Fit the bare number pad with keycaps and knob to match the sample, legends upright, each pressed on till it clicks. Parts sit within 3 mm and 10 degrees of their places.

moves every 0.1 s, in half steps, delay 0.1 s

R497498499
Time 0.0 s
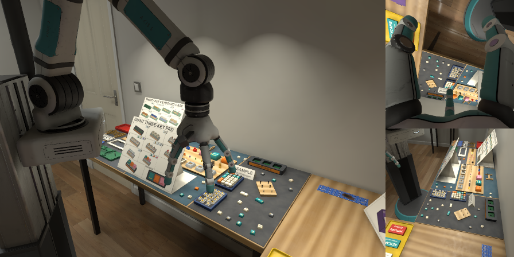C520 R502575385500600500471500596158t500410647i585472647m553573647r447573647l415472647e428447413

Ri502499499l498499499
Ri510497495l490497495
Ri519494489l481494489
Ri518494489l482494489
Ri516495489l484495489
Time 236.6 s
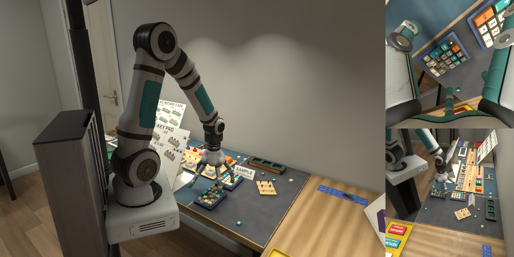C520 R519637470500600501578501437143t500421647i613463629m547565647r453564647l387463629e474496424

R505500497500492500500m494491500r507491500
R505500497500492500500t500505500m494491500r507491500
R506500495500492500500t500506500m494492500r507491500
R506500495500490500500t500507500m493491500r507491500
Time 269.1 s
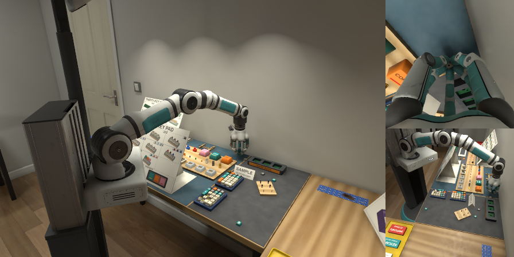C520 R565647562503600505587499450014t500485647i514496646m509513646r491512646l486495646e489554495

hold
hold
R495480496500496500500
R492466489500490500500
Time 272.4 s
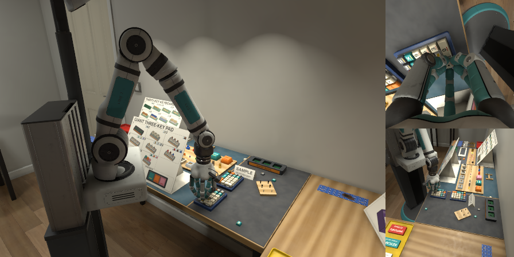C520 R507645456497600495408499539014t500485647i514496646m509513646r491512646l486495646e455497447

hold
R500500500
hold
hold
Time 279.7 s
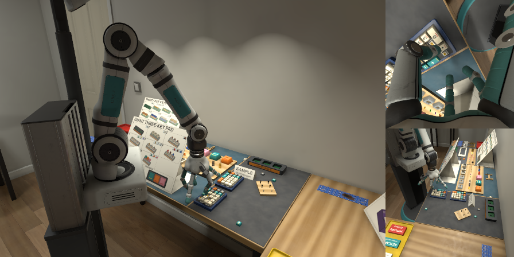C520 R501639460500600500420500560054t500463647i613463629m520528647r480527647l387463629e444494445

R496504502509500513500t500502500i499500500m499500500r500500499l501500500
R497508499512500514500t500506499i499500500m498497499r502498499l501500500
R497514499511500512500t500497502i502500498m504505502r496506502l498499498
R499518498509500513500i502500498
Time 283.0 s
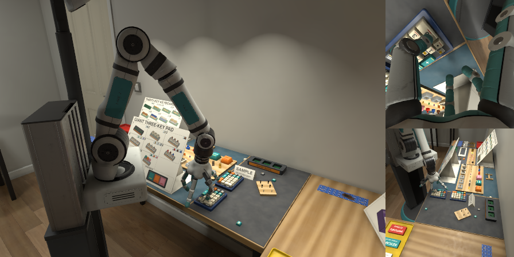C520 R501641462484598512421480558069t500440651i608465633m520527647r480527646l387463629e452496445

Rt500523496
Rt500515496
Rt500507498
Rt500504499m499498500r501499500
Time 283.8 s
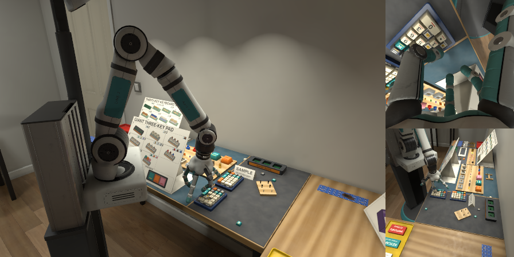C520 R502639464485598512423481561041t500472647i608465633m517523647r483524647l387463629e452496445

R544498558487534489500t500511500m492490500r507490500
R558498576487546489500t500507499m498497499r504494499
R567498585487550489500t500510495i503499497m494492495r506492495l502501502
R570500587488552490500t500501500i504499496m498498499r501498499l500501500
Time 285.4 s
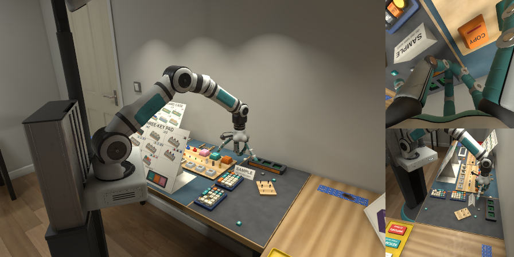C520 R564639542508600505564491576002t500493643i609464632m507507645r493507645l392465634e485533485

R552510565524542476500i502500498l496499496
R538518546522530477500m500501500r500501500
R523526526517518484500
R510530511510510493500
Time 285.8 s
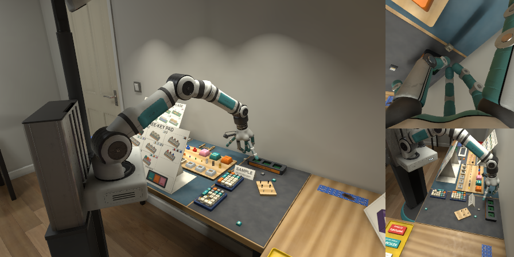C520 R574643556525596515580470553009t500487646i612464629m508510647r492510647l390465632e486539489

R505520502l498499498
R502506499
hold
Rl496499496
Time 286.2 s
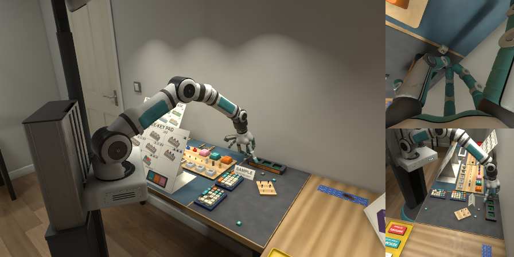C520 R576647557527595517581468550009t500487646i613464629m508510647r492510647l391465633e487541489

hold
hold
R498496496
hold
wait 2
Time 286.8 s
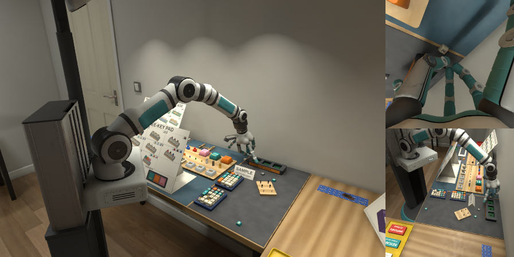C520 R576647557527595517580468550009t500487646i613464629m508510647r492510647l391465633e487540489

R496512497
R496526497
R499526498
R499514498
R498506496
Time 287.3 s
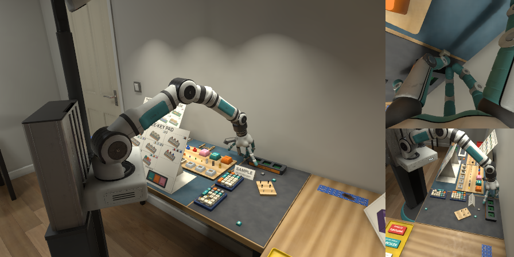C520 R575652557527595517580468550010t500487646i613464629m508510647r492510647l391465633e488543490

R498502496
R497502499
R497500499t500498501
R494500501
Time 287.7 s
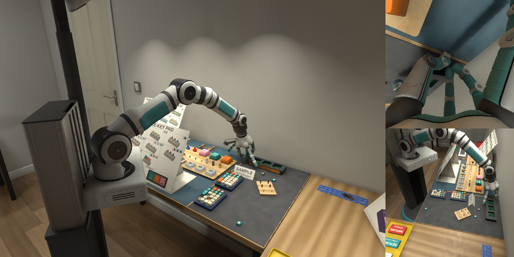C520 R575652557527595517580468550008t500489645i613464629m508510647r492510647l391465633e488543490

R489500501t500497502
R482498505
R479498507t500496502
R476500506t500496502
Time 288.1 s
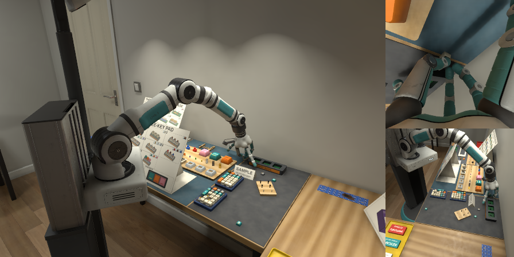C520 R573652558528595517580467550008t500489646i613464629m508510647r492510647l391465633e487542491

R476500506
R480500506t500495502
R487500505
R492500502
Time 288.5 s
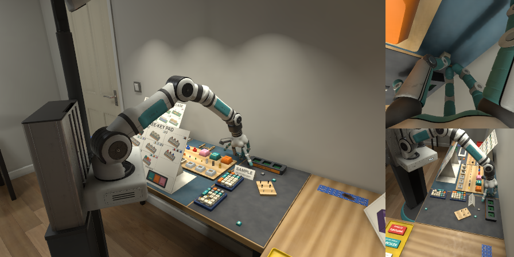C520 R569652559528595517580467550009t500488646i613464629m508510647r492510647l391465633e485540491

Rt500495503
R496500497
hold
R498490496t500495502
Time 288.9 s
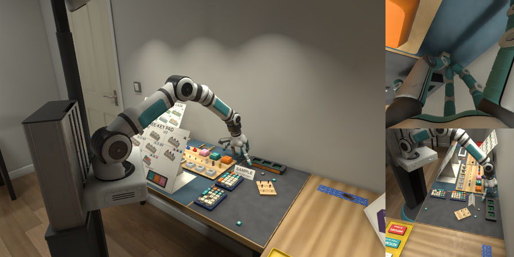C520 R568652560528595517580467550009t500488647i613464629m508510647r492510647l391465633e485540491

R500480496
R507472496t500498501
R512470494t500502499
R511480494t500504498
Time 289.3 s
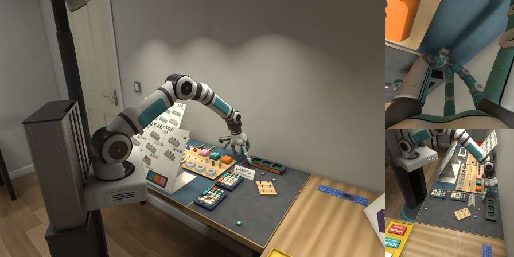C520 R569648560527595517580468550012t500483648i613464629m508510647r492510647l391465633e484538490

R504492495
hold
hold
R499476498
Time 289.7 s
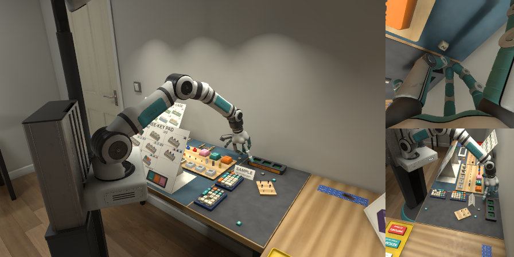C520 R570647559527595517580468550010t500487647i613464629m508510647r492510647l391465633e484538490

R499456498
R499450498
R499460498
R499478498
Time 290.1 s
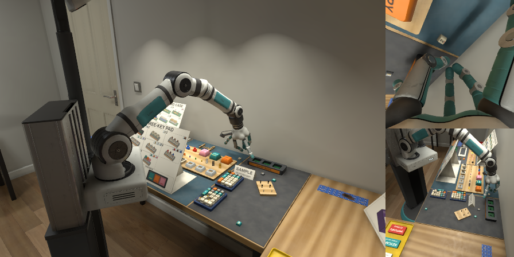C520 R570639559528595517580467550010t500487646i613464629m508510647r492510647l391465633e483534489

R499490498
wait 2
Rm500501500l498499498
Rt500489504i496501504m506509504r494509504l501500501
Rt500464508i488504510m521529508r479529508l509503507
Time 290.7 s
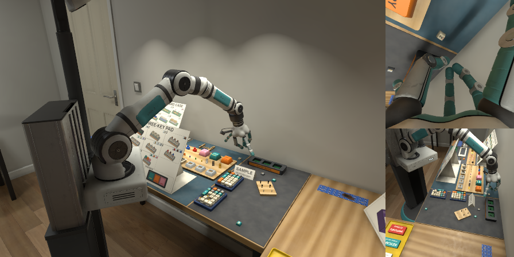C520 R570637559527595517580468550010t500487647i613464629m508510647r492510647l391465633e483534488

Rt500441505i479507515m536550504r464550504l518506511
Rt500443500i476507515m539553497r461554497l521507512
Rt500455492m529539492r472539492
Ri490503505
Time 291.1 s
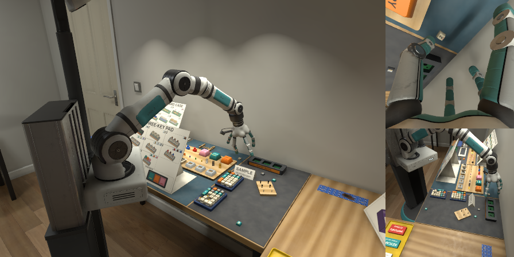C520 R570637559527595517581468550126t500427653i592470644m540555653r457559652l409471644e483534488

Rm515520492r494508496
Rm515523491
R500494504m517525489
Rt500499500m519528487
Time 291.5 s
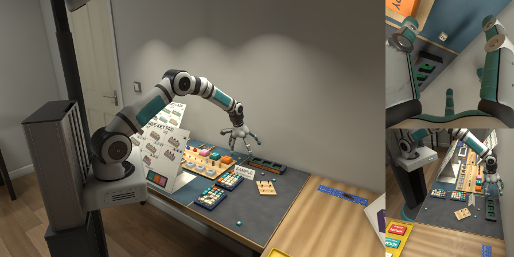C520 R570638558527595517581468550151t500411647i586472647m543558652r447572647l414472646e483534488

R503494505500500500500t500505500i498501500m513519491r501499500l502501500
R504492507497498506500t500510500i495502500m507510494r503496500l506502500
R505492509491498514500t500513500i492503500m503505495r505493500l508502500
R504494507490500519500t500511500i491503500m502503497r506492500l510503500
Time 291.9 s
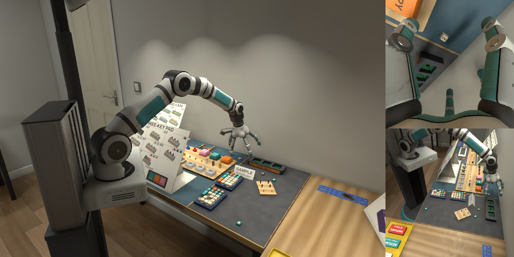C520 R570637558523596514582473551144t500417647i582473647m542557650r449570647l418474647e484537489

R503500505488500520500t500508500i490503500m501502498r506491500l510503500
R505500504486500521500t500506500i490503500m499501498r506491500l510503500
R504502503484500522500t500505500i490503500m498501498r506491500l510503500
R503500501484500522500t500505500i490503500m497501498r506492500l511503500
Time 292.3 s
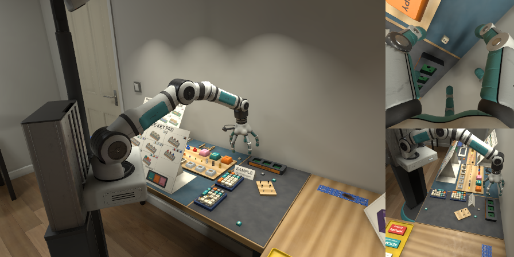C520 R570637559509599506584489553122t500428647i570477647m538548648r457559647l430477647e489550493

R500500500490500516500t500506500i490503500m496500499r507492500l511504500
Rt500507500i490503500m494499499r507492500l511504500
R498506501494500505500t500508500i490503500m494498499r507491500l511504500
R495506498493498504500t500508500i490503500m493497499r506491500l511503500
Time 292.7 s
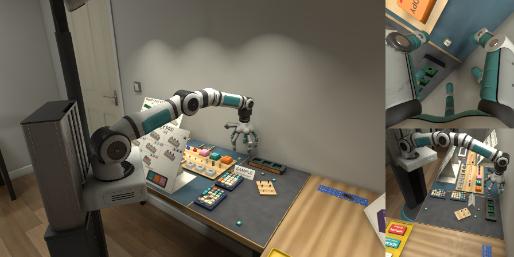C520 R570636559502600503583497555103t500436647i559481647m533541647r464550647l442481647e491557494

R494504497493496504500t500508500i489504500m494496500r506491500l511503500
R494500497495494503500t500508500i489504500m494494500r507490500l511504500
R491500496496494502500t500509500i489504500m494492500r507490500l511504500
R491500496498494501500t500510500i489504500m493491500r507490500l512504500
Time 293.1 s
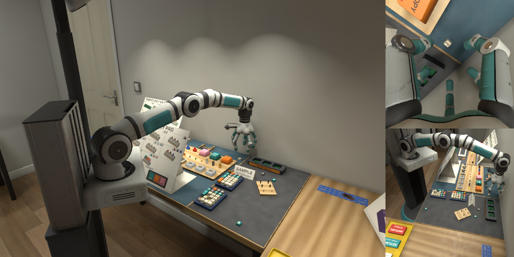C520 R570638559501600500581499559082t500445647i547485647m526536647r472539647l455485647e491558494

R493498495498492501500t500511500i488504500m497496500r507490500l512504500
R495498494500492500500t500511500i489503500m497496500r504495500l506502500
R494500497500492500500t500511500i494502500m498497500r504495500l505502500
R494498497500492500500t500509499i497501499m499498499r502498499l502501499
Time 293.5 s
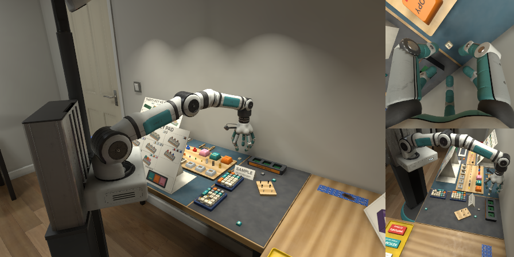C520 R569638559500600500578500563060t500458647i534489647m521529647r478530647l466489647e491557494

R494500497500492500500t500510497i484505494m490486494r511485494l517505494
R495498496500494500500t500501500i498500500m499499500r501498500l502500500
R495500496501494502500t500500501i499500500m500501500r500499500l500499500
R494500497500492500500t500499501i507498502m504506502r496506502l493498502
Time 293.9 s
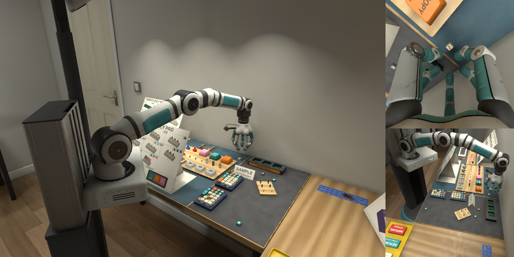C520 R568639558500600500574500567043t500467646i526491645m516522645r484522645l474491645e491556494

R493504495500492500500t500502500i504499501m502503501r498503501l496499501
R494506497500494500500t500502500
R497514495500494500500
R498524496
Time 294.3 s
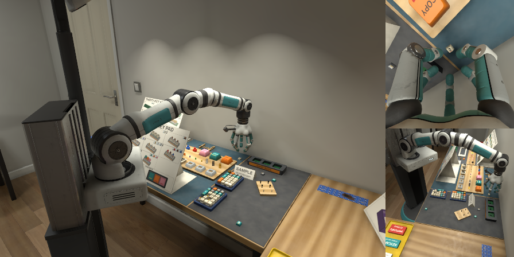C520 R567640558500600500570501571049t500467646i531490647m519527646r481526647l469490646e490555494

R496532497502498499500
R496536497
R498524496
R498510496
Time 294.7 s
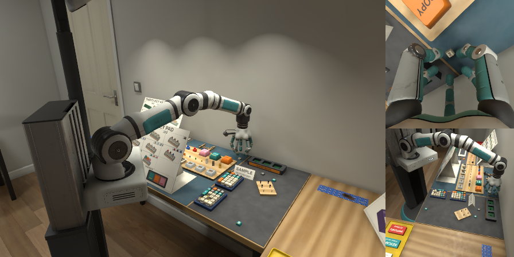C520 R567648558500600500569500572049t500467646i531490647m519527646r481526647l469490646e491558495

hold
hold
R495508498500498500500i499500500r500499500
R491520500t500504500i496501500m498497500r502497500l504501500
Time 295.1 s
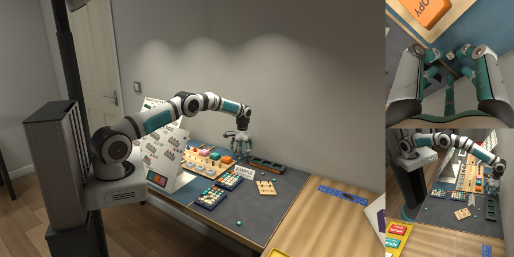C520 R567648558500600500569500572049t500467646i531490647m519527646r481526647l469490646e491558495

R493526499t500507500i493502500m496494500r504494500l507502500
R496522497t500510500i490503500m494492500r506492500l510503500
R498516496t500511500i489504500m493491500r507490500l511504500
R499508498t500512500i488504500m493490500r507490500l511504500
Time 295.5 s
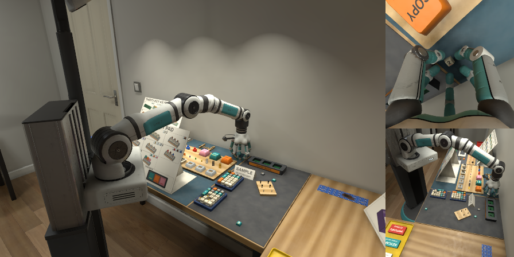C520 R566654558500600500568500573035t500475647i524492647m515521647r485521647l476492647e491560495

Rt500510500i490504500m493490500r507491500l511504500
Rt500501499i497501499m499498499r502498499l502501499
Rt500501500i497501499m499498499r502498499l503501499
Rt500502499i498501499m499499499r501498499l502501499
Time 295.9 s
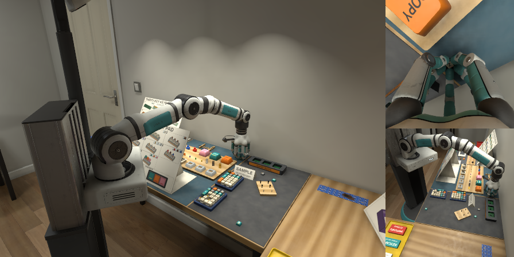C520 R566655558500600500568500573016t500484646i515495647m510513647r491513647l485495646e491561495

hold
hold
Ri498500499r501498499
R498496496
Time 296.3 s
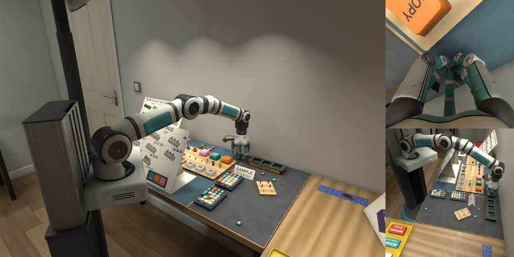C520 R566655558500600500568500573014t500485646i514496647m509513646r491512647l486496646e491561495

R498494496
R498492496
R499484498
R499474498
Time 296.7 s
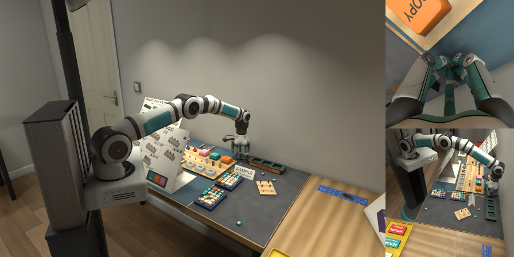C520 R566654558500600500568500573014t500485646i513496646m509513646r491512647l486496646e491560495

R497464499
R496458497
R498472496
R498488496
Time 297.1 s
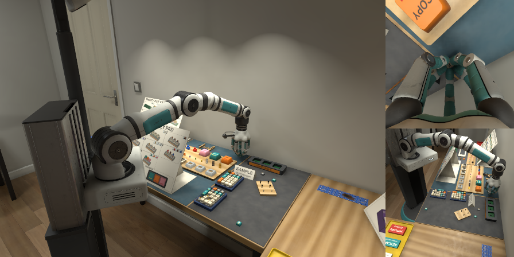C520 R566647558500600500568500573014t500485646i513496646m509513646r491512647l486496646e490556495

hold
hold
R497482495500502500500
R494466488500508500500
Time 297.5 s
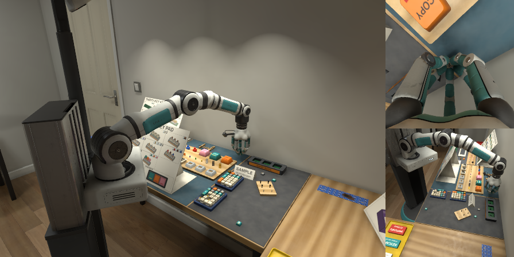C520 R566646558500600500569500573014t500485646i513496646m509513646r491512647l486496646e490555494

R486464473500520500500
R477472456500534500500
R466480434500554500500
R457486418500568500500
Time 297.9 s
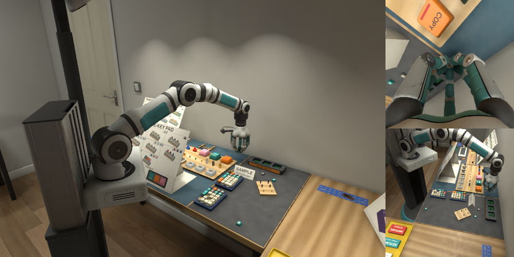C520 R561640549500600500585500552014t500485646i513496646m509513646r491512647l486496646e487540489

R452492403500580500500
R447496395501588502500
R443498392499592503500
R443500390498592501500
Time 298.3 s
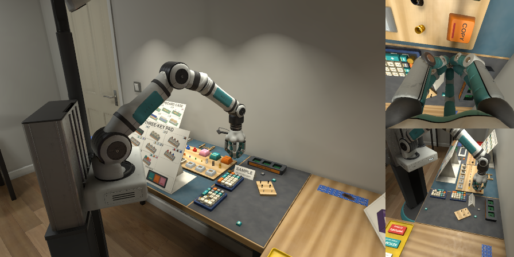C520 R550639528500600501600500491014t500485646i513496646m509513646r491512647l486496646e479522478

R443500390498592501500
R443498390498592501500
R443498392498592501500
R443498392500592500500
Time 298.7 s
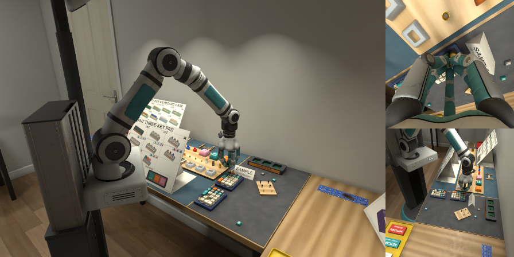C520 R538639504500600500570500429014t500485646i513496646m509513646r491512647l486496646e471509466

R443498392500592500500
R443498392499592503500
R443498392499592503500
R446498393498592501500
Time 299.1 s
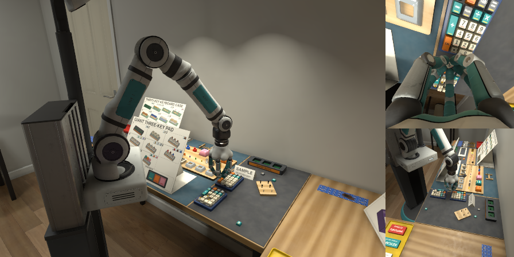C520 R526639480500600501508501400014t500485646i513496646m509513646r491512647l486496646e462501454

R449500398498586501500
R451504406498578501500
R461512426498564501500
R472520447498546501500
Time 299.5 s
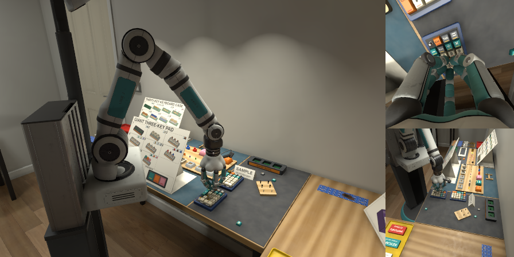C520 R516640461500600501451500413014t500485646i513496646m509513646r491512647l486496646e455497447

R483526468497526499500
R491528482499512498500
R496518493500506500500
hold
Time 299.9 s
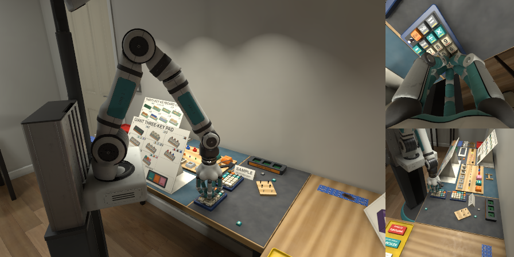C520 R514646456500600500439500420014t500485646i513496646m509513646r491512647l486496646e458499446

hold
hold
R497502499500498500500
R497506499
R497508499
